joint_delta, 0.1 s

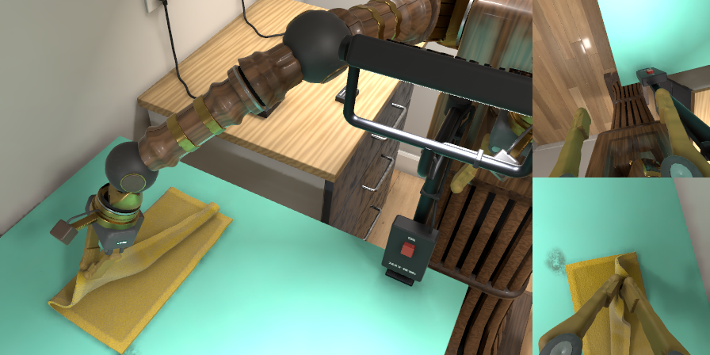R joints 107 8 -39 58 47 -32 -21, 637 -533 96, 38 -29 -88, -47 -88 9, 3. L joints 123 12 82 101 121 84 -95, 365 -17 284, 0 0 -100, 0 -100 0, 100. Torso joints 323. Camera 894 -59 774, -60 -35 -72, -50 87 -1

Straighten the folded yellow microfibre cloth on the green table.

R444448486462490497574502
